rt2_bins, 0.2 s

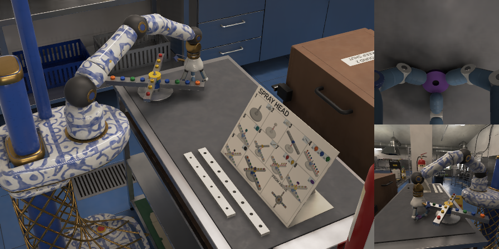R 621 243 10, 1 0 -100, 99 14 1, 29, tips 0 -23 133, 19 11 133, -20 11 133. Base. Camera -191 -1420 1206, 34 72 -61, 91 -43 0

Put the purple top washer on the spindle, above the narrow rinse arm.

0 128 128 132 128 128 128 230 128 128 128 128 128 128 128 128 128 128 128 128
